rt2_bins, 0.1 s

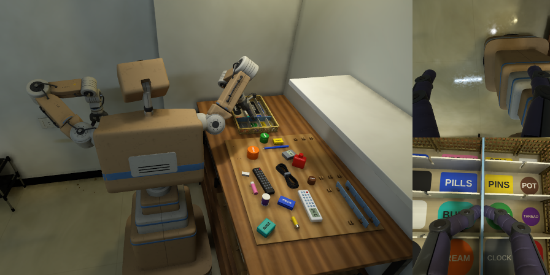R 322 -580 33, -7 -56 -83, -100 7 3, 0, tips 0 -6 145, 0 7 146. L 307 271 25, 0 0 -100, 0 -100 0, 126, tips 0 75 146, 0 -74 147. Base. Camera -928 -66 882, 78 -15 -60, -18 -98 1

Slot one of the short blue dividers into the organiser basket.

0 128 128 127 128 128 128 255 128 128 128 128 128 128 128 128 128 128 128 128 0 128 128 128 128 128 128 128 128 128
